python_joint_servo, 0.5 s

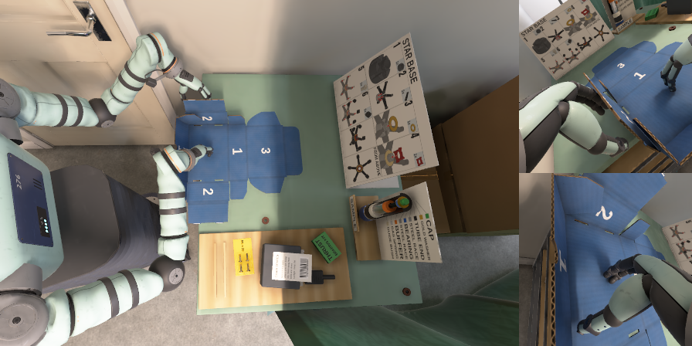R joints 56 11 -56 93 54 -100 77, 452 85 19, -8 -5 -100, 88 47 -10, 71, tips 13 -3 105, 18 81 105, 4 80 106. L joints 31 15 20 107 86 -127 34, 502 253 98, -9 -27 -96, -92 39 -2, 50, tips 13 -8 104, 17 -71 105, 4 -70 106. Torso joints 224. Base. Camera 493 -245 930, 15 24 -96, 94 -33 7
right.servo_j([0.969, 0.194, -0.971, 1.628, 0.941, -1.740, 1.337])
right.gripper.move(0.071)
right.move_thumb(0.013, -0.003, 0.105)
right.move_index(0.018, 0.081, 0.105)
right.move_middle(0.004, 0.080, 0.106)
left.servo_j([0.540, 0.260, 0.347, 1.871, 1.508, -2.220, 0.595])
left.gripper.move(0.050)
left.move_thumb(0.013, -0.008, 0.104)
left.move_index(0.017, -0.071, 0.105)
left.move_middle(0.004, -0.070, 0.106)
torso.move(0.224)
base.move(0.000, 0.000, 0.000)

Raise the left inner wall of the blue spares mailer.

right.servo_j([0.970, 0.185, -0.972, 1.586, 0.970, -1.731, 1.317])
right.gripper.move(0.074)
right.move_thumb(0.013, -0.002, 0.105)
right.move_index(0.018, 0.080, 0.105)
right.move_middle(0.005, 0.087, 0.107)
left.servo_j([0.663, 0.431, 0.261, 1.898, 1.538, -2.436, 0.896])
left.gripper.move(0.049)
left.move_thumb(0.013, -0.009, 0.104)
left.move_index(0.018, -0.071, 0.104)
